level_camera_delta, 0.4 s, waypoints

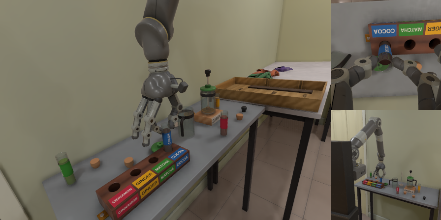R -27 243 486, 0 100 -1, -77 -1 -64, 24, tips 0 -26 175, 30 95 176, 0 21 178, -30 95 176. Base. Camera 382, -4 36 93, 99 10 0

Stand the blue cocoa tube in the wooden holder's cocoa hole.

R500510500501500500486t500511496i500500500m500483494r500500500 B500500500
